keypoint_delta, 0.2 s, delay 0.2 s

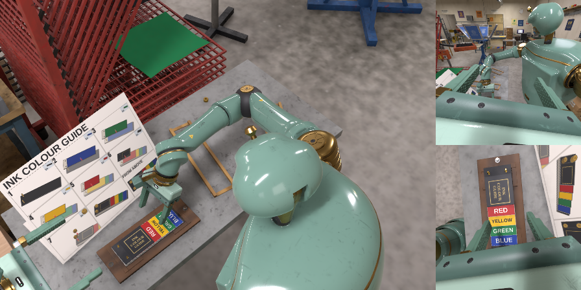R -180 1121 602, -31 89 -34, -75 -1 66, 71. L -255 763 334, 74 7 67, 64 23 -73, 110. Base. Camera 1201, 0 80 60, 100 0 0

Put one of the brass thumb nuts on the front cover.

R554501586513503509512503485 L500500500 B500500500
